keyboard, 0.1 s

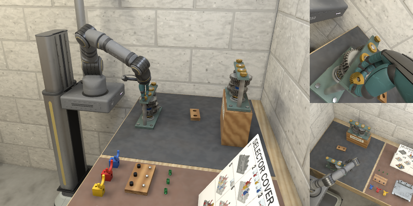R -51 491 1155, 0 100 -1, 20 1 98, 21, tips 13 23 104, 20 56 105, 5 57 105. Base. Camera 1478, 0 41 91, 100 0 0

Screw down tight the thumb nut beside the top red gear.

> e12 x15
